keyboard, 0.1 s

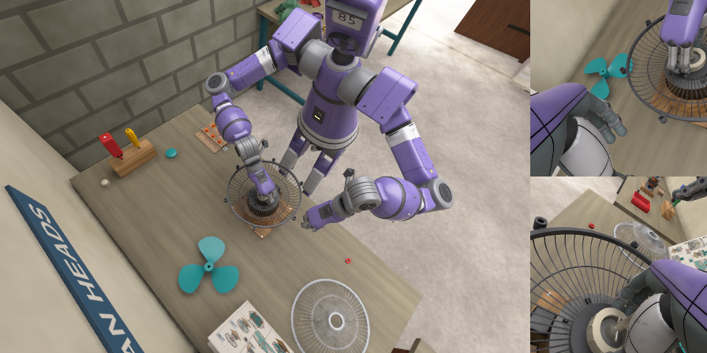R 65 881 439, 0 100 0, 60 0 -80, 46, tips 13 16 124, 24 77 125, 7 76 125, -10 41 57. L 233 755 284, 25 97 6, 95 -26 20, 46, tips 15 -16 124, 24 -77 126, 6 -77 126, -10 -40 66. Base. Camera 1040, 7 86 50, 100 -8 0

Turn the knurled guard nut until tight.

R> e10 x15 ring 0 1 -1
